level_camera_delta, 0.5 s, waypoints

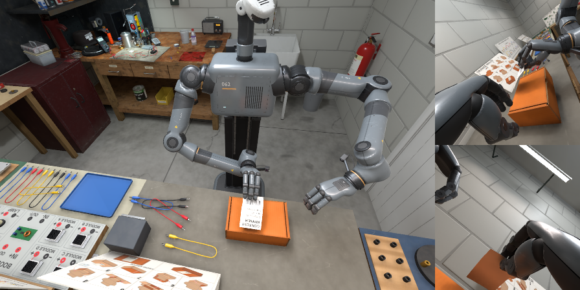R 100 671 409, -12 31 -94, 3 -95 -32, 0, tips 16 38 123, 24 51 124, 6 52 123, -12 46 120. L 309 675 379, -36 93 -12, 87 38 32, 31, tips 17 -23 123, 26 -71 125, 6 -70 124, -15 -71 121. Base. Camera 831, -3 70 71, 100 4 0

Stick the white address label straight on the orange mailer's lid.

R501528509493502488500t501507498i499493497m500496498r500500500 L500500500500500500499t500500500i500500500m500500500r500500500 B500500500
